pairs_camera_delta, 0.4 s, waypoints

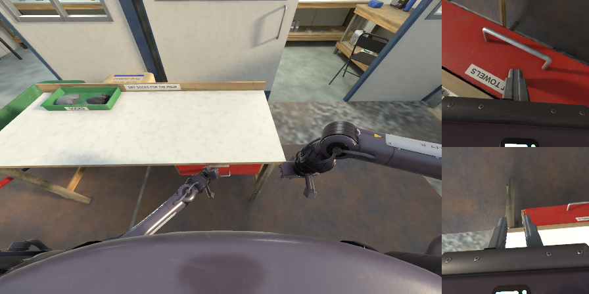R 267 120 596, 0 43 90, -100 0 0, 26. L -35 130 830, 31 -13 94, -91 25 34, 0. Base. Head 0 54. Camera 1506, 0 -58 -81

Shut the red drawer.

R: position x=+0 y=+0 z=+0 rotation rx=-0.1 ry=+0.2 rz=-0.1 | L: position x=+1 y=-13 z=+6 rotation rx=+1.4 ry=-0.1 rz=-0.1 grip=+1 | base forward=+0 left=+0 turn_left=+0.0
